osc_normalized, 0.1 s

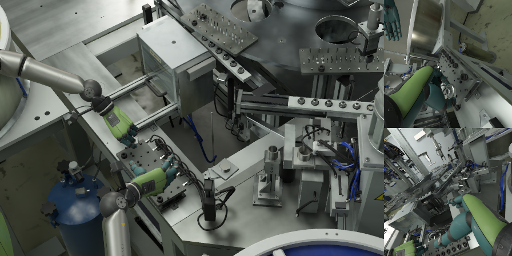R 560 32 305, 24 88 -41, 96 -26 -1, 96, tips 15 -12 123, 21 105 125, 4 106 125, -13 107 122, -28 104 102. L 555 307 96, 46 2 -89, -8 100 -2, 22, tips 15 -20 124, 15 -71 125, 6 -45 63, -10 -43 56, -22 -42 51. Camera 338 -1074 1743, 19 62 -76, 93 -35 -5

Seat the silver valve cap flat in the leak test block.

[0.000, 0.000, 0.000, 0.000, 0.000, 0.000, -1.00, 0.000, 0.000, 0.000, 0.000, 0.000, 0.000, 0.000, 0.000, 0.000, 0.000, 0.000, 0.000, 0.000, 0.000, 0.000, 0.000, 0.000, 0.000, 0.000, 0.000, 0.000, 0.85, 0.000, 0.000, 0.000, 0.000, 0.000, 0.000, 0.000, 0.000, 0.000, 0.000, 0.000, 0.000, 0.000, 0.000, 0.000]
